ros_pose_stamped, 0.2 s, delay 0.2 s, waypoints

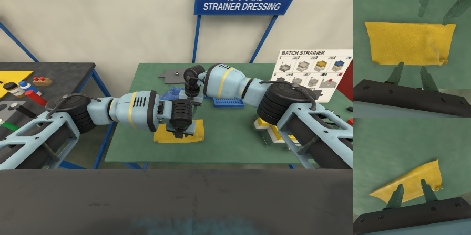R 532 -64 72, -23 6 -97, -26 -97 0, 45. L 409 -19 76, 17 -2 -99, -19 -98 -1, 45. Base. Head 0 54. Camera 149 0 572, 58 0 -81, 0 -100 0
right_pose: {position: {x: 0.5322, y: -0.0635, z: 0.0719}, orientation: {x: -0.984, y: 0.128, z: 0.121, w: 0.015}}
right_gripper: {position: 0.0451}
left_pose: {position: {x: 0.4086, y: -0.0185, z: 0.0758}, orientation: {x: 0.992, y: -0.097, z: 0.086, w: 0.001}}
left_gripper: {position: 0.0446}
base: {forward: 0.0000, left: 0.0000, turn_left: 0.000}
head: {pan: -0.001, tilt: 0.951}

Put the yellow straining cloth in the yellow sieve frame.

right_pose: {position: {x: 0.5323, y: -0.0235, z: 0.0519}, orientation: {x: -0.992, y: 0.011, z: 0.123, w: 0.001}}
left_pose: {position: {x: 0.4186, y: -0.0135, z: 0.0558}, orientation: {x: 0.992, y: -0.002, z: 0.122, w: 0.002}}
base: {forward: 0.0004, left: -0.0008, turn_left: 0.001}
head: {pan: -0.003, tilt: 0.950}
